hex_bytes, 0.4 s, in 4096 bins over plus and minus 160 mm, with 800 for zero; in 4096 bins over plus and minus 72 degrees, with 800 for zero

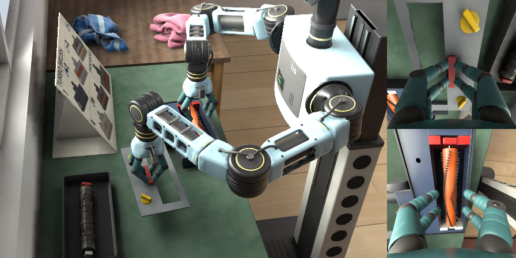R 50 1015 1323, 5 100 3, 96 -6 28, 44, tips 19 -30 131, 19 30 131, -19 30 131, -19 -29 131. L -85 1018 1051, 0 100 0, -96 0 -29, 7, tips 19 12 130, 19 -11 131, -19 -11 131, -19 12 130. Base. Camera 1905, 2 63 77, 100 -4 0

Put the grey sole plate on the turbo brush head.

9576D36BE8A2763681B2480083D7FF8007C27FF8007BC7FF80082F7FA7F17F97F2800800800FFF800800800800800800800800800800800800800800800
